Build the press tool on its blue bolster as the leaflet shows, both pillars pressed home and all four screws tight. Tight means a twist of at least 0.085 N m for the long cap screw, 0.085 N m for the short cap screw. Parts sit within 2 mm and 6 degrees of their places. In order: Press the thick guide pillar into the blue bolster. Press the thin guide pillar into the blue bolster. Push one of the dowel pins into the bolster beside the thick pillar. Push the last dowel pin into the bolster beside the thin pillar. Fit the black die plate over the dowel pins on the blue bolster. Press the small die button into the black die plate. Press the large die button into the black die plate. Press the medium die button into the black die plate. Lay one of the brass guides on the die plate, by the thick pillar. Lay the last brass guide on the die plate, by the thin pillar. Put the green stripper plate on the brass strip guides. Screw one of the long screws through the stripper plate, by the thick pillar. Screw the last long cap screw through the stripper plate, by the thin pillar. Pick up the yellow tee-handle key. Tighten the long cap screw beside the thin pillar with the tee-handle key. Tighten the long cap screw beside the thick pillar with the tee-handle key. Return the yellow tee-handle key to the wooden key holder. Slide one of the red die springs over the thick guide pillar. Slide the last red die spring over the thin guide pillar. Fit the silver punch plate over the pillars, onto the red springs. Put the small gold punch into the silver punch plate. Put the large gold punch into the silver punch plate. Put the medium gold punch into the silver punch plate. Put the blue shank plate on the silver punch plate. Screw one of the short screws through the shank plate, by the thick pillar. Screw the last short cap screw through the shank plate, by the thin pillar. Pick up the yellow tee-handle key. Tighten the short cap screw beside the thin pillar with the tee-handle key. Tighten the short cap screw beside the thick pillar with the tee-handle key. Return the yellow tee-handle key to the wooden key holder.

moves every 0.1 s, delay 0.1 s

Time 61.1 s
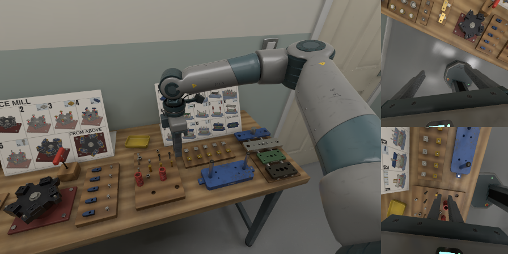C537 R479620363501600500527500404021e560537360 L371578265500600499568500573128e334544197

R438510496
R440512496
R444514497
R457519497
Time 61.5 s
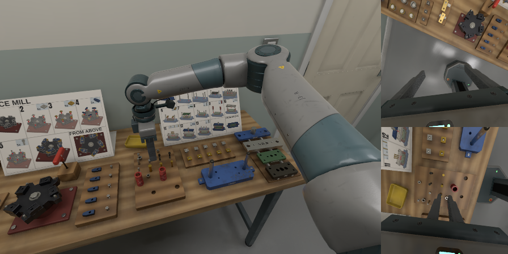C537 R456624362501600500527499404021e537541360 L371578265500600499568500573128e334544197

R472522498
R486521499e481511498
R494515500e489508499
R498508500
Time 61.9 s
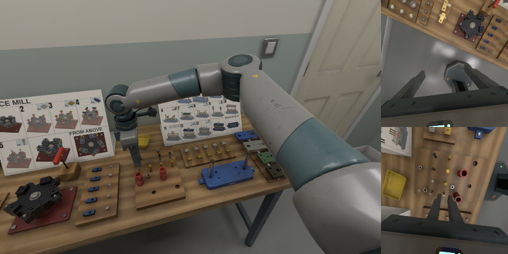C537 R446632362500600500527500404021e529546359 L371578265500600499568500573128e334544197

hold
R501500499
hold
hold
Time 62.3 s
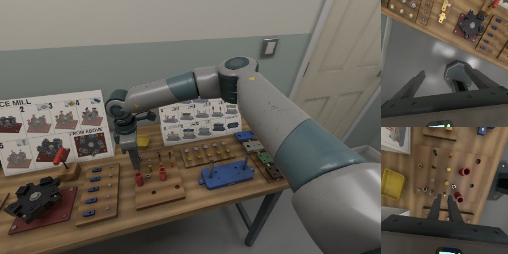C537 R445634362500600500527500404021e529547359 L371578265500600499568500573128e334544197

hold
hold
hold
R502499500
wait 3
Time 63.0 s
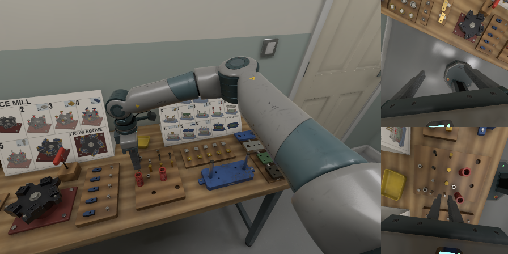C537 R446634362500600500527500404021e529547359 L371578265500600499568500573128e334544197

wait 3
R502505499
R503511499
R503518499
R502519500500501500500
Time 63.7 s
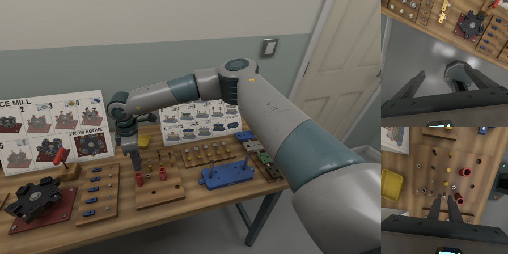C537 R446637362500600500527500404021e529549360 L371578265500600499568500573128e334544197

R501516499
R501510499
hold
hold
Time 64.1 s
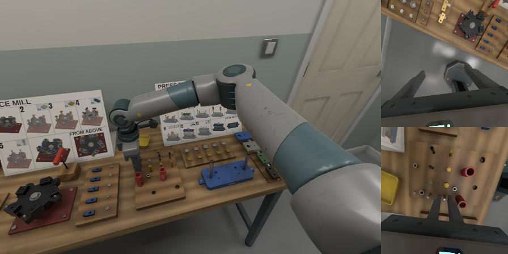C537 R446642362500600500526500404021e528552359 L371578265500600499568500573128e334544197

hold
R501499500500500500479
hold
hold
hold
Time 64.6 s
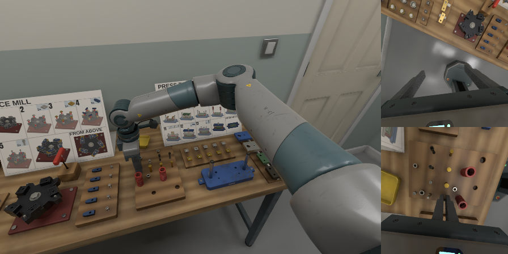C537 R446642362500600500526500404007e528552359 L371578265500600499568500573128e334544197

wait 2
R502486499
R503471499
R512456500
R524452499
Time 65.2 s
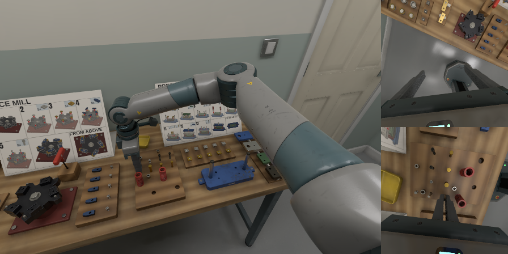C537 R446636362500600500526500404007e531547359 L371578265500600499568500573128e334544197

R538455500
R550464500e546475501
R557473501e553481500
R561478501
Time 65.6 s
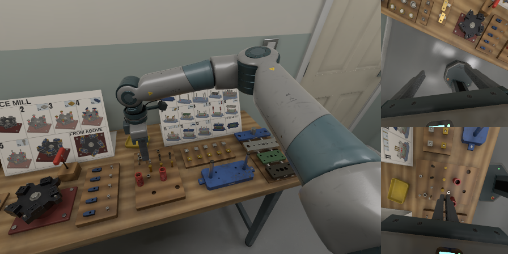C537 R460621362499600501526501404007e547537360 L371578265501600499568500573128e334544197

R562482501
R563484501
R563486500
R564486500
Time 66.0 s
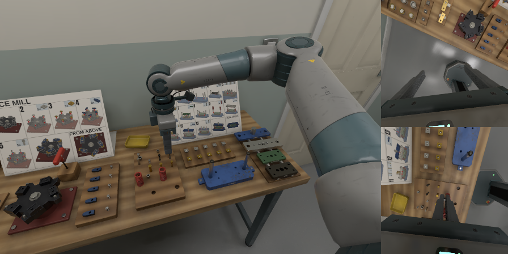C537 R482614362499600500526500404007e570535358 L371578265501600499568500573128e334544197

R564486500e559497484
R564486501e558499481
R564490501e557501478
R561498501e555507477
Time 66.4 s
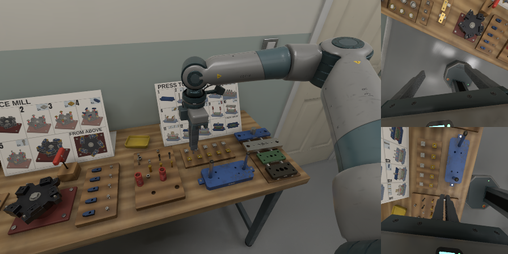C537 R505609363499600500526500404007e592535351 L371578265501600499568500573128e334544197

R550518500e542514482
R535538500
R519551500
R507553500
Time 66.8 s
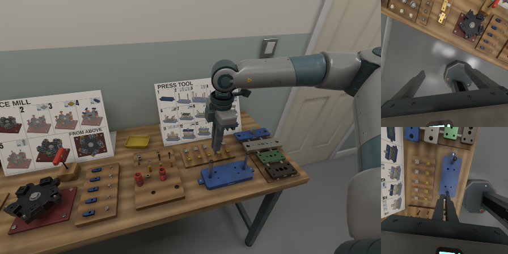C537 R521618363500600500526500403007e604541346 L371578265500600500568500573128e333544197

R502545499
R501534498
R500523498
R500515499
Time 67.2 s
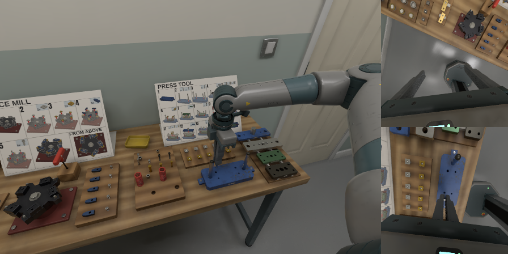C537 R522633363500600500526500404007e604548347 L371578265500600499568500573128e334544197

R500508500
R501503500
hold
hold
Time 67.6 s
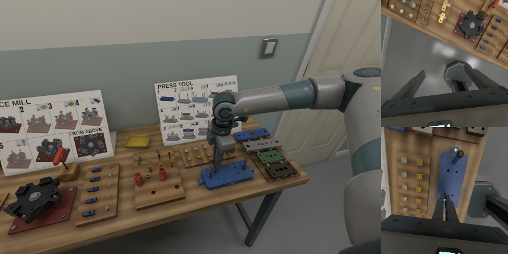C537 R522637363500600500526500404007e604549347 L371578265500600499568500573128e334544197

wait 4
R500500499
R500502499
R500504499
R500505499
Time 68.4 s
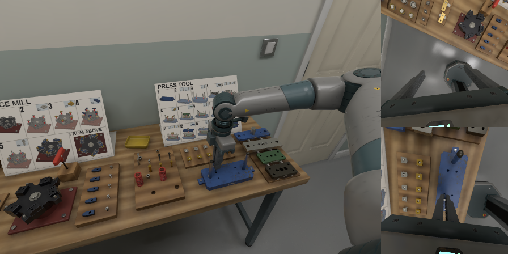C537 R522637363500600500526500404007e603550348 L371578265500600499568500573128e334544197

R500505499
R500505499e499499501
R500504499
R500503499500499501500
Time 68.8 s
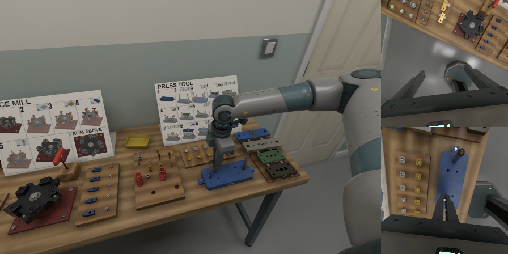C537 R522639363500600500526500403007e603549348 L371578265500600499568500573128e334544197

hold
hold
hold
R501499499500500500500
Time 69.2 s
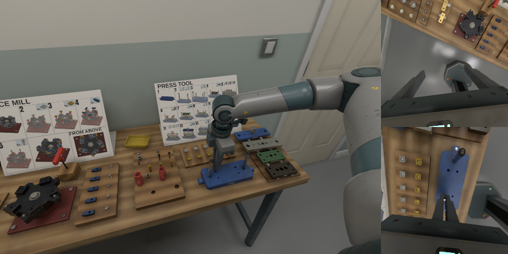C537 R522639363500600500527500404007e603549348 L371578265500600499568500573128e334544197

hold
hold
hold
R500499499500500500510
R500499499500500500508
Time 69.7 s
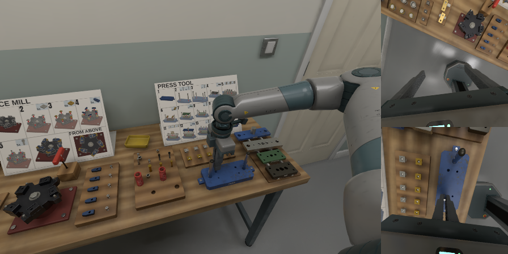C537 R522639363500600500527500404017e603549348 L371577265500600499568500573128e334544197

hold
hold
R501496500
R501487499
R501481499
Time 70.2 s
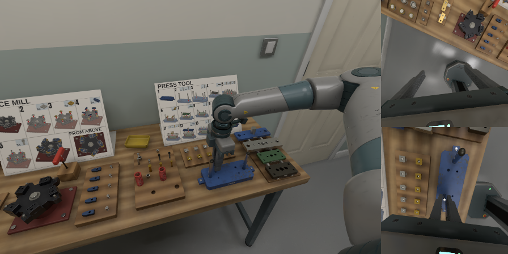C537 R522637363500600500527500404015e603549347 L371577265500600499568500573128e334544197

R500485499
hold
R501498499
hold
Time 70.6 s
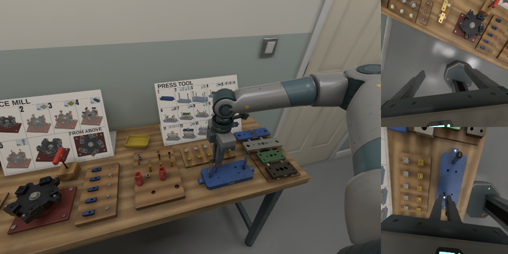C537 R522633363500600500527500404015e604547347 L371578265500600499568500573128e334544197

R501499499500500501486
hold
hold
hold
hold
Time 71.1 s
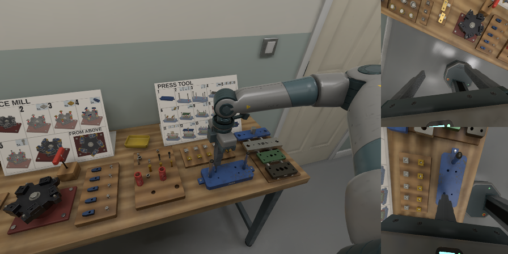C537 R522633363499600500527500404000e604547347 L371578265500600499568500573128e334544197

R501502500
R501505499
R502507499
R502508499
R503510499
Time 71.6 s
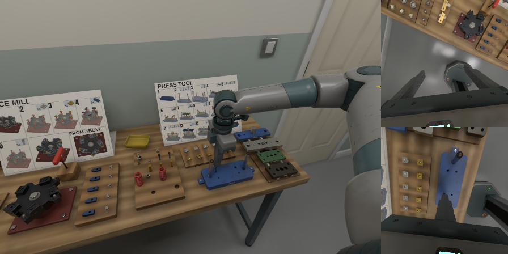C537 R522635363499600500527500404000e604548347 L371578265500600499568500573128e334544197

R503512499
R503514499
R502514499
R502514499
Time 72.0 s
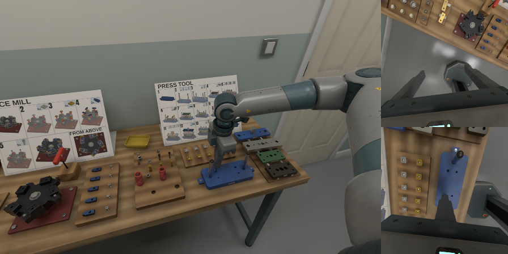C537 R523638364499600501527501404000e604550347 L371578265500600500568500573128e334544197

R502514499
hold
hold
hold
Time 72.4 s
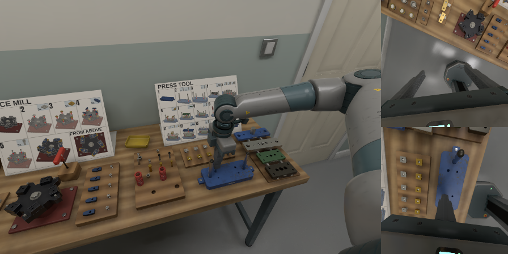C537 R522638364499600501527501404000e604550348 L371578266500600500568500573128e334544198

R501503499
R500492499e497493501
R500479499
R500465499
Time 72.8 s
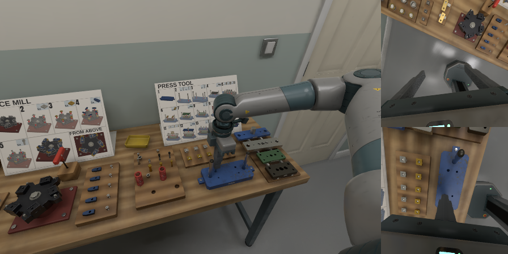C537 R522637363500600500527500404000e604548347 L371578266500600499568500573128e334544197

R500453498
R497449499
R481456501e481477507
R463470504e461480517
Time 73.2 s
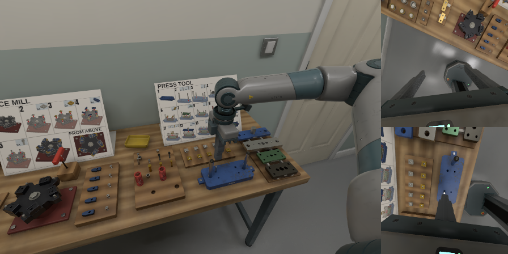C537 R521620363499600500527501404000e603541347 L371577265500600500568500573128e334544197

R448486507e447485523
R442499507500500499522e442493524
R441507507e441497522
R441510506
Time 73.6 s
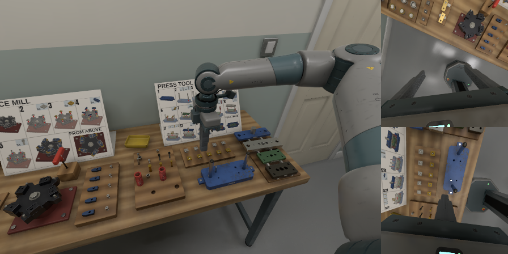C537 R503616366500600500527500404022e584537354 L371577265500600499568500573128e334544197

R442512506
R442512507
R442513507
R441512507
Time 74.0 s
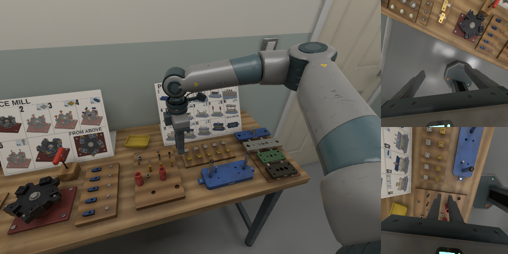C537 R481620369501600500527499404022e562539360 L371578265500600499568500573128e334544197

R441513507
R441512507e440509500
R444514507
R447514507
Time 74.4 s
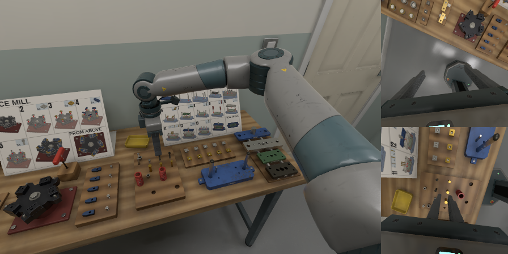C537 R460625371501600499527499404022e540542360 L371577265500600499568500573128e334544197

R458514506
R469514504
R481512503
R490510501
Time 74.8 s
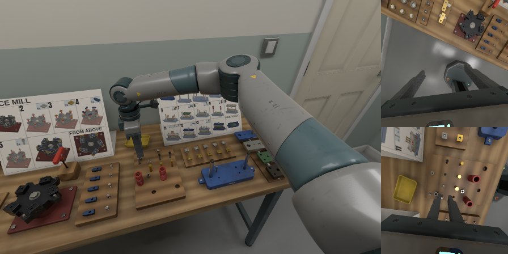C537 R445630373501600500527499404022e526547359 L371577265500600499568500573128e335543197

R496506501
hold
hold
R501499499
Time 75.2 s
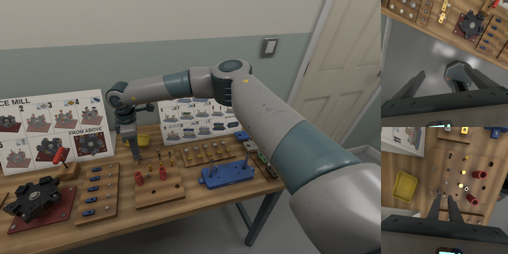C537 R442633374500600500527500404022e525548358 L371577265500600499568500573128e334543197

hold
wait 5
R502505499
R503511499
R503518499
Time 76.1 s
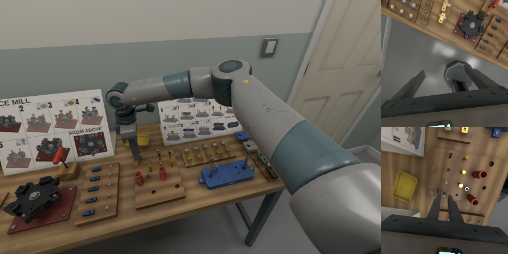C537 R443635373500600500527500404022e525549359 L371577265500600499568500573128e334543197

R502519500
R501516500
R501509500
R501504499
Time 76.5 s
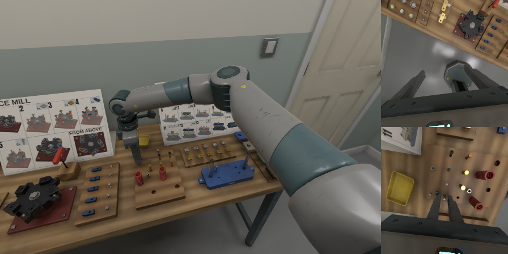C537 R443641374500600500527500404022e524553359 L371577265500600499568500573128e334543197

hold
hold
R501499500500500501478
hold
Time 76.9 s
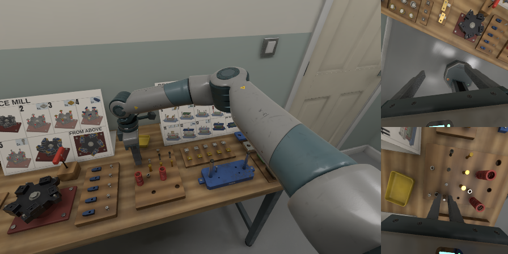C537 R443641374500600500527500404007e524553359 L371577265500600499568500573128e334543197

hold
hold
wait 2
R502486499
R504472499
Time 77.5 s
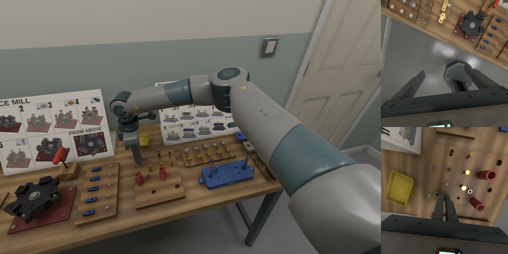C537 R443640374500600500527500404007e525553359 L371577265500600499568500573128e334543197

R518462498
R534461497
R550467497
R559473498e554480504
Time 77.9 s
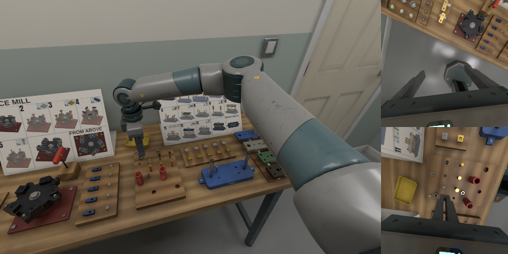C537 R453627373499600501527501404007e537544360 L371577265501600499568500573128e335543197

R563481497
R565486496
R565491496
R566492496
